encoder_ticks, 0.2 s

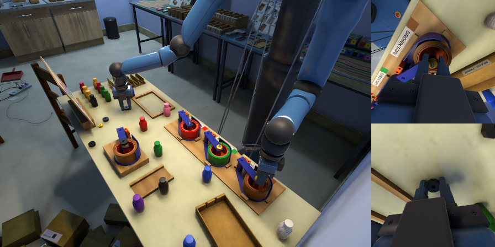R joints 31 27 52 0 -79 -91, 509 -470 6, 0 0 -100, 87 -50 0, 29. L joints 14 -10 111 0 -101 106, 362 286 72, 0 0 -100, 87 50 0, 21. Torso joints 780. Base. Camera 828 456 694, -47 -59 -66, -78 62 0
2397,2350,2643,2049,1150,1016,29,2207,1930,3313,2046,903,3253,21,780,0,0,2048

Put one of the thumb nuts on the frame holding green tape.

2396,2341,2683,2049,1119,1010,0,2208,1928,3312,2046,905,3252,36,779,0,0,2048
